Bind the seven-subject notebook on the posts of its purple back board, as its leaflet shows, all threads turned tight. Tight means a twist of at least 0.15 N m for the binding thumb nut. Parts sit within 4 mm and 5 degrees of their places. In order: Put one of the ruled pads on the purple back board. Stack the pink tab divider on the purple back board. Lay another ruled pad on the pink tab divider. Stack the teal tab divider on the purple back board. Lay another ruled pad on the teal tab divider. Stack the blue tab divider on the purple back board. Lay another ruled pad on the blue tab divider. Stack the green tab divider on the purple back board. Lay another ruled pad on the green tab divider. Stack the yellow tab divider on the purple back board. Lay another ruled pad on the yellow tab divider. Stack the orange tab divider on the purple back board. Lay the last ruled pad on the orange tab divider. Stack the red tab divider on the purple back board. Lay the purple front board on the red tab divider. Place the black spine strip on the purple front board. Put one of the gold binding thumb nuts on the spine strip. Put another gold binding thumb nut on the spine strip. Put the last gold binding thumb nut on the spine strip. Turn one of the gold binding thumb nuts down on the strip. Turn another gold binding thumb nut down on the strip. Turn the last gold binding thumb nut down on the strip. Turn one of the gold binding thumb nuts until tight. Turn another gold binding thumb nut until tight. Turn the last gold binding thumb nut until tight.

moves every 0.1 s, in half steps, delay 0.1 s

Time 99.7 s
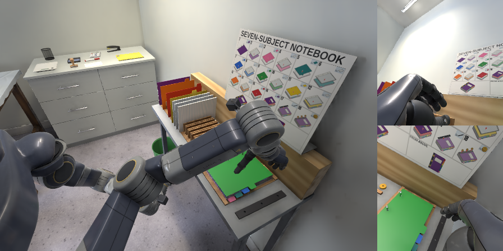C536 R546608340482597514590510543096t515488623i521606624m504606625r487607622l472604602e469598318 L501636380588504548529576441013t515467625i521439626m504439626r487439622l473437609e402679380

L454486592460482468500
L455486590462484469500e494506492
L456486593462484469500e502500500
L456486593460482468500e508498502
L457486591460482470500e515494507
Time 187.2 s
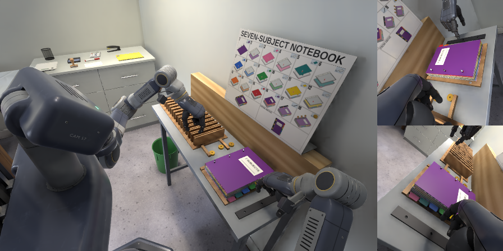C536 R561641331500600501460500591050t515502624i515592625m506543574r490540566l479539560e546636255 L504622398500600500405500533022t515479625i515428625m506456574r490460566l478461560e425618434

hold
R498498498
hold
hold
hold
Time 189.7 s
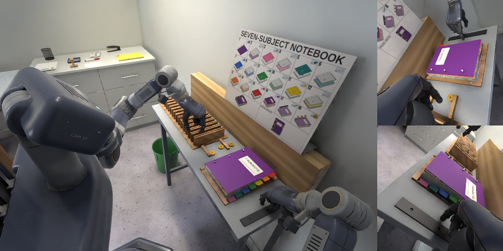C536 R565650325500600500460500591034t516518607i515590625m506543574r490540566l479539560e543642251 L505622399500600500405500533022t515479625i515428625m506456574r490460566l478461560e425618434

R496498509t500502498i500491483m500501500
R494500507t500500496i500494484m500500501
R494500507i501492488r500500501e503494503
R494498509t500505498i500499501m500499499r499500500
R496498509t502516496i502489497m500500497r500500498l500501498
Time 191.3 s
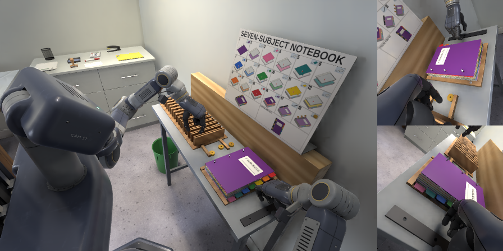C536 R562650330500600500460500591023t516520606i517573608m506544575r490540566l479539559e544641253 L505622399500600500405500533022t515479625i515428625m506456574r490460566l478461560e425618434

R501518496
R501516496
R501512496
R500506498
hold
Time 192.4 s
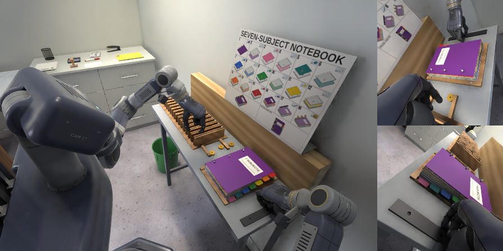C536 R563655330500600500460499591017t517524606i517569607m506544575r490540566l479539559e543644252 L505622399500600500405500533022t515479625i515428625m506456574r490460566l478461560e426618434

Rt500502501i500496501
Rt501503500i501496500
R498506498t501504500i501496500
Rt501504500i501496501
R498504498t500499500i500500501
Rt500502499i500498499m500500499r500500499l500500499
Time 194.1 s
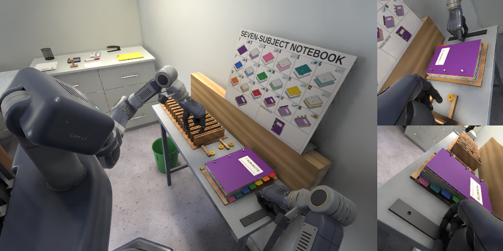C536 R563655329500600501460499591010t517529606i518564607m506544565r490541558l479540552e543644252 L505622399500600500405500533022t515479625i515428625m506456574r490460566l478461560e426618434

hold
hold
R498502500m500501499r499502499l500501500
R498496500
R498484502
R498470502
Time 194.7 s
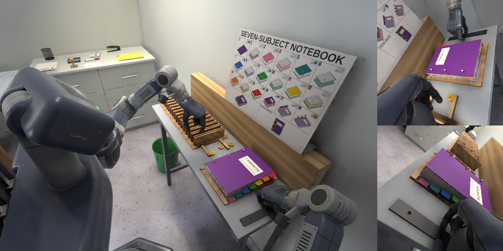C536 R563653330500600500460500591010t517529606i518564608m506545563r490543556l478542551e543644253 L505622399500600500405500533022t515479625i515428625m506456574r490460566l478461560e426618434

R496454501
R495442503
R494436507
R493438513
R485450531e515460526
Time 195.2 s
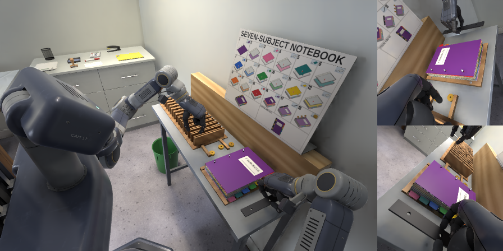C536 R562638332500600500460500591010t517529606i518564608m506545563r490543556l478542551e547634257 L505622399500600500405500533022t515479625i515428625m506456574r490460566l478461560e425618434

R475466554
R469480571500498500500
R464490584
R461494590500498500500
R462494588500498500500e499480566
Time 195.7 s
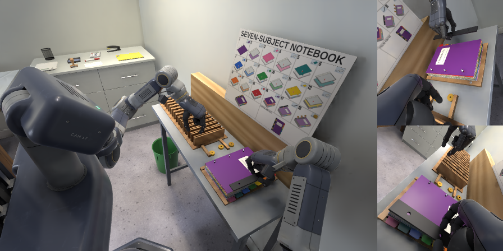C536 R553633352499600500458500591010t517529606i518564608m506545563r490543556l478542551e549628272 L505622399500600500405500533022t515479625i515428625m506456574r490460566l478461560e425618434

R462494588500498498500e496476561
R460496585
R460498583
R464500576502498500500
R473500555
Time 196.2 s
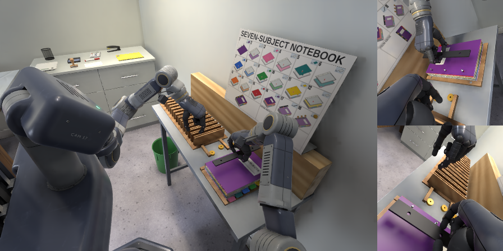C536 R543632374500600499457501590010t517529606i518564608m506545563r490543556l478542551e547623287 L505622399500600500405500533022t515479625i515428625m506456574r490460566l478461560e425618434

R482500535
R491498514
R496498501
hold
hold
R501506496
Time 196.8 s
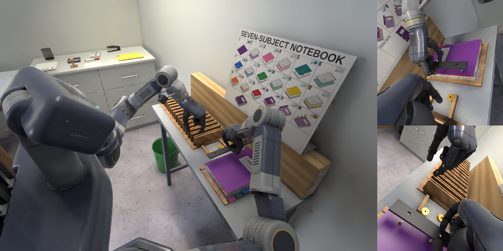C536 R540632381500600500456500590010t517529606i518564608m506545563r490543556l478542551e545621294 L505622399500600500405500533022t515479625i515428625m506456574r490460566l478461560e425618434

R501512496
R501520496
R499524496502498500500
R499520496e503510488
R501514496e502506492
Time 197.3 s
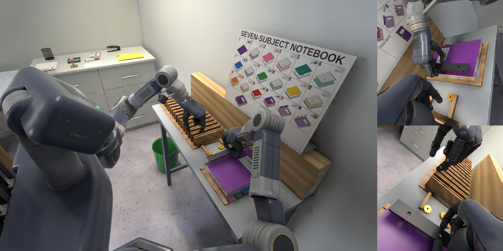C536 R540637380500600500456499590010t517529606i518564608m506545563r490543556l478542551e545625293 L505622399500600500405500533022t515479625i515428625m506456574r490460566l478461560e425618434

R498506498
hold
hold
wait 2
R500500498
R500502498
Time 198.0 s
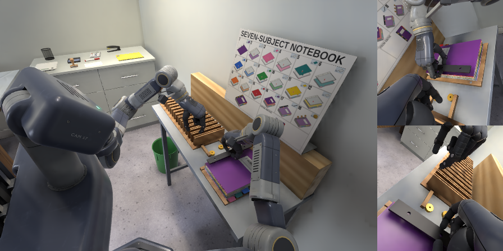C536 R540639380500600501456499590010t517529606i518564608m506545563r490543556l478542551e545626292 L505622399500600500405500533022t515479625i515428625m506456574r490460566l478461560e425618434

R498506498
R498508498
R498508498
R498510498
R499510496
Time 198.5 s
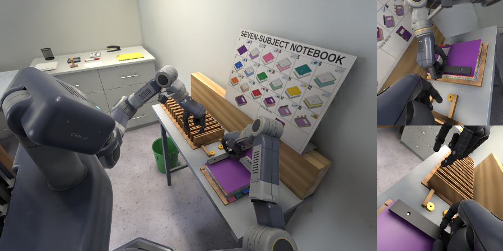C536 R540641381500600501456499590010t517529606i518564608m506545563r490543556l478542551e545627292 L505622399500600500405500533022t515479625i515428625m506456574r490460566l478461560e425618434

R501508496
R500504498
R498502498
hold
hold
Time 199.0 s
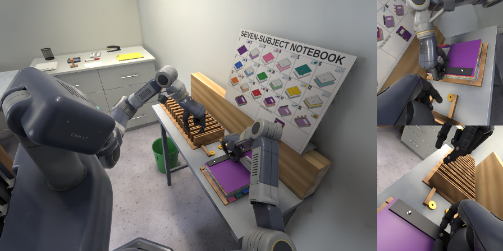C536 R540643380499600501456499590010t518529606i518564608m506545563r490543556l478542551e545628291 L505622399500600500405500533022t515479625i515428625m506456574r490460566l478461560e425618434

hold
Rt500502499i501496498
Rt499500500i500499500
Rt500498500i500502500
Rt500497500i500503500
Rt500495500i500505500
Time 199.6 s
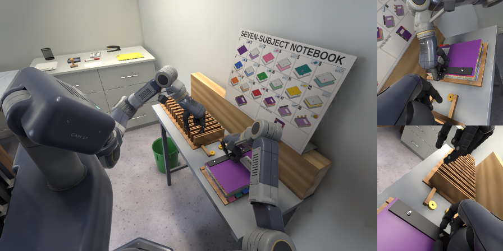C536 R540643380499600501456499590012t517528606i518565608m506545563r490543556l478542551e545628291 L505622399500600500405500533022t515479625i515428625m506456574r490460566l478461560e425618434

Ri499505500m500499504r500500503l501498502
Rm500499506r500499504l500499503
Rm500500506r501497505l501498505
Rm500500506r500498505l500499504
Rm500500506r500500504
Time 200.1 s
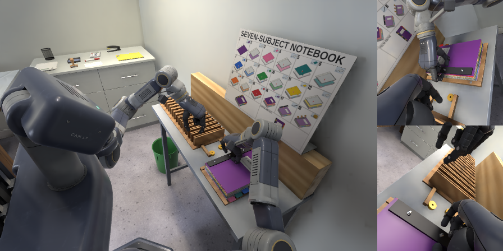C536 R540643380500600501456499590018t517524606i517570608m506544569r490541561l478540555e545628291 L505622399500600500405500533022t515479625i515428625m506456574r490460566l478461560e425618434

R498498498r500501503l500500502
R498494498r500500502
R501486496r500500502l500500502
R502476492
R502466482r500500501
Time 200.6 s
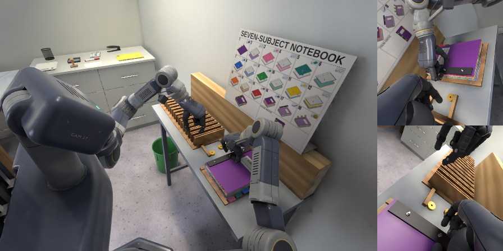C536 R540641380500600501456499590019t517524606i517570608m506544574r490541565l478540558e545628291 L505622399500600500405500533022t515479625i515428625m506456574r490460566l478461560e425618434

R501458467500504500500l501499501
R496458446500508500500
R491464424500512500500e516498440
R487472405500518500500
R484480392500522500500
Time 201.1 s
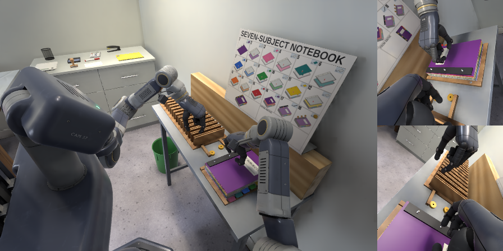C536 R540631366500600501463499593019t517524606i517570608m506544574r490541566l479539560e548625283 L505622399500600500406500533022t515479625i515428625m506456574r490460566l478461560e425618434

R481486387498522502500
R477488386498522502500
R477486386498522500500e493508404
R479486384498522502500e487490388
R480488391498522502500e478482388
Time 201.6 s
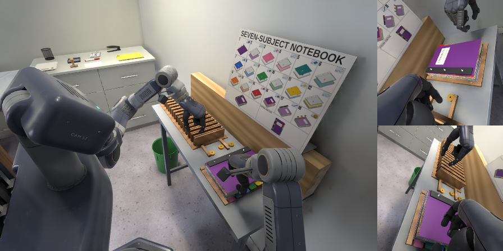C536 R535627335501600501484499599019t517524606i517570608m506544574r490541566l479539560e548630258 L505622399500600500405500533022t515479625i515428625m506456574r490460566l478461560e425618434

R481490405498520502500e472482397
R486490427498514502500e475488429
R491492451498508500500e481494450
R494496474500506500500e486492470
R496498489e493492486
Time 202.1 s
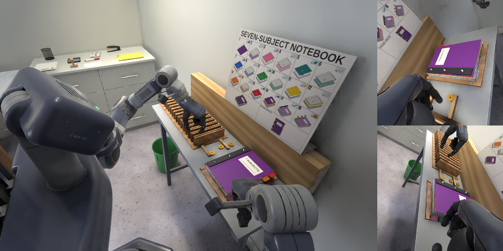C536 R531625314501600500499500600019t517524606i517570608m506544574r490541566l479539560e542626233 L505622399500600500405500533022t515479625i515428625m506456574r490460566l478461560e426618434

hold
hold
hold
hold
L505498497500508500500t500497499
L513500495500518498500t500498499i500501500
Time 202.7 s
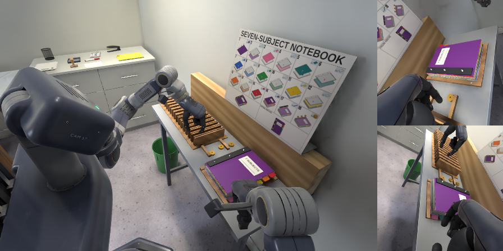C536 R532625314500600500499500600019t517524606i517570608m506544574r490541566l479539560e541626232 L505622399500600500405500533022t515479625i515428625m506456574r490460566l478461560e426618434

L526500494500530498500
L537500492502542500500
L543512491502546500500
L543526489500546500500
L539548490500544500500e546524488
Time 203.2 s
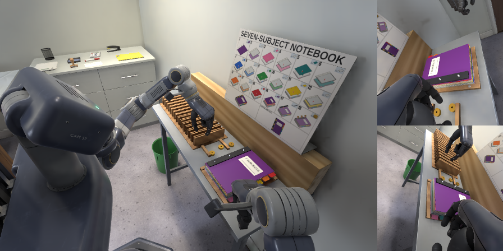C536 R532625314500600500499500600019t517524606i517570608m506544574r490541566l479539560e541626232 L515624397500600500423500564020t515477624i515428625m506456574r490460566l478461560e441621432

R498498500 L535566492500542500500e536530488
L530574493500536500500
L526572494500532500500
L517556496500522498500
L509536498500512498500
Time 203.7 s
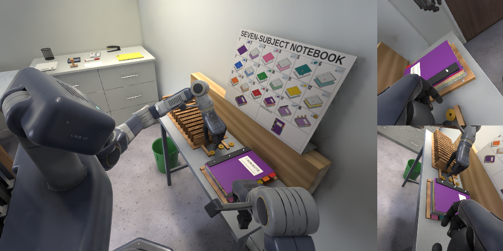C536 R532625314500600500499500600019t517524606i517570608m506544574r490541566l479539560e541626232 L524641395499600500449500586020t515477624i515428625m506456574r490460566l478461560e448628429

L502516498
hold
hold
hold
L498502500
L498506500
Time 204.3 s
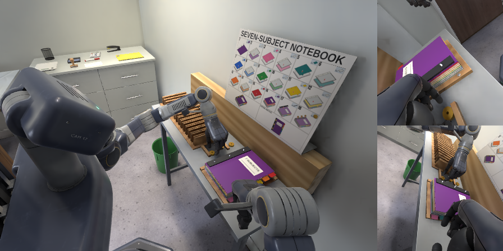C536 R532625314500600500499500600019t517524606i517570608m506544574r490541566l479539560e541626232 L525646395500600500453500588020t515477624i515428625m506456574r490460566l478461560e449631428

L498512500
L496514499
L496512499
L498508500
hold
